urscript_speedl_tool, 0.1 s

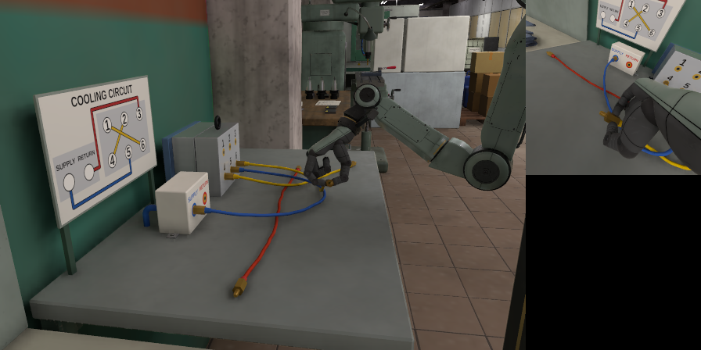R 160 370 1054, 3 94 -34, -100 3 -1, 5, tips 22 38 129, 24 70 130, 8 54 75, -13 52 68. Base. Camera 1277, -1 30 95, 100 3 0

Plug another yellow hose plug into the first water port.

speedl(in_tool([-0.044, 0.080, -0.045, -0.24, 0.00, 0.66]), a=5)
rq_move(255)
set_thumb([0.000, 0.000, 0.000])
set_index([0.000, 0.000, 0.000])
set_middle([0.000, 0.000, 0.000])
set_ring([0.000, 0.000, 0.000])
set_base([0.000, 0.000, 0.00])
